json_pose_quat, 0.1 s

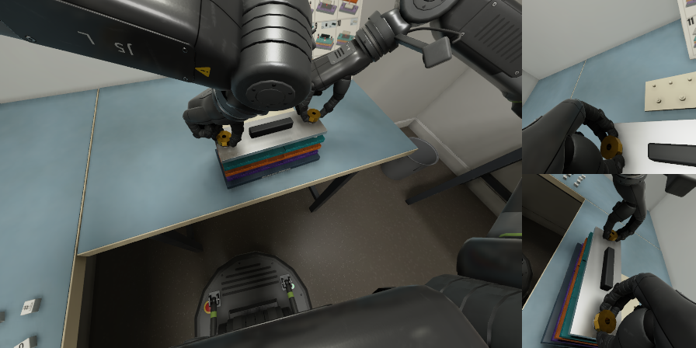R 460 -212 123, 0 -1 -100, 13 99 -1, 23, tips 13 28 124, 24 66 125, 6 65 125, -10 40 63, -21 39 57. L 424 -6 120, 0 0 -100, -75 -66 0, 22, tips 18 -29 124, 24 -65 125, 6 -67 125, -10 -40 62, -21 -39 56. Base. Camera 179 -19 399, 47 -13 -87, -20 -98 4
{"right": {"position": [0.460, -0.212, 0.123], "rotation": [0.002, -0.063, -0.998, 0.004], "gripper": 0.023, "thumb": [0.013, 0.028, 0.124], "index": [0.024, 0.066, 0.125], "middle": [0.006, 0.065, 0.125], "ring": [-0.010, 0.040, 0.063], "little": [-0.021, 0.039, 0.057]}, "left": {"position": [0.424, -0.006, 0.120], "rotation": [0.001, -0.912, 0.410, 0.001], "gripper": 0.022, "thumb": [0.018, -0.029, 0.124], "index": [0.024, -0.065, 0.125], "middle": [0.006, -0.067, 0.125], "ring": [-0.010, -0.040, 0.062], "little": [-0.021, -0.039, 0.056]}, "base": [0.000, 0.000, 0.000]}

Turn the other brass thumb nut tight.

{"right": {"position": [0.460, -0.210, 0.124], "rotation": [-0.002, -0.319, -0.948, 0.002], "gripper": 0.008, "thumb": [0.018, 0.047, 0.118], "index": [0.022, 0.055, 0.122], "middle": [0.005, 0.055, 0.121], "ring": [-0.010, 0.040, 0.061], "little": [-0.020, 0.040, 0.055]}, "left": {"position": [0.425, -0.004, 0.120], "rotation": [0.001, -0.783, 0.621, 0.002], "gripper": 0.007, "thumb": [0.016, -0.046, 0.119], "index": [0.023, -0.058, 0.123], "middle": [0.006, -0.060, 0.122], "ring": [-0.010, -0.040, 0.060], "little": [-0.020, -0.040, 0.055]}}
